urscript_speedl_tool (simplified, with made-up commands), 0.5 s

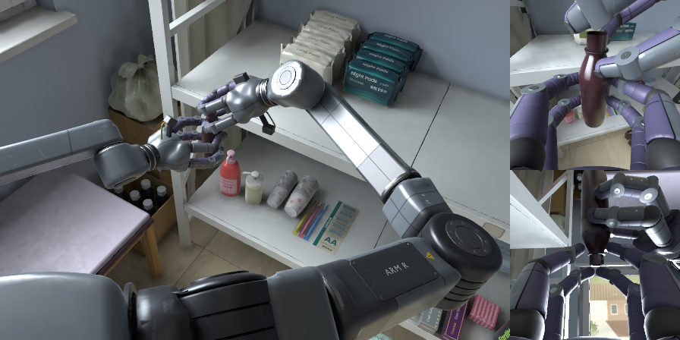R -72 656 811, -69 60 40, -51 0 -86, 35, tips 22 -25 176, 22 29 176, -22 10 170, -22 -10 170. L -70 737 804, 69 26 68, 70 0 -71, 41, tips 22 30 175, 22 -30 175, -22 -31 175, -22 31 175. Camera 1299, 4 73 69, 100 -5 0

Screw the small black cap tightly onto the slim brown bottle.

right: speedl(in_tool([-0.002, 0.000, 0.000, 0.00, 0.00, 0.00]), a=5)
right: rq_move(185)
right: set_thumb([0.000, -0.008, 0.000])
right: set_index([0.000, 0.001, 0.000])
right: set_middle([0.000, 0.034, 0.010])
right: set_ring([0.000, -0.034, 0.009])
left: speedl(in_tool([0.000, 0.000, 0.000, 0.00, 0.00, 0.00]), a=5)
left: rq_move(210)
left: set_thumb([0.000, 0.000, 0.000])
left: set_index([0.000, 0.000, 0.000])
left: set_middle([0.000, 0.000, 0.000])
left: set_ring([0.000, 0.000, 0.000])
